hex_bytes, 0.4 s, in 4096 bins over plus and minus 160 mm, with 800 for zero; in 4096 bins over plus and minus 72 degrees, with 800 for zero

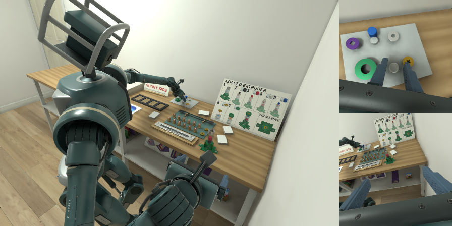R 105 381 343, 44 41 80, 86 7 -51, 110. L 138 668 1319, 51 81 30, 50 1 -87, 33. Base. Camera 1510, 2 52 85, 100 -4 0

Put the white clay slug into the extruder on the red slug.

8008008008008008000007D07FE845800800800B25800800800
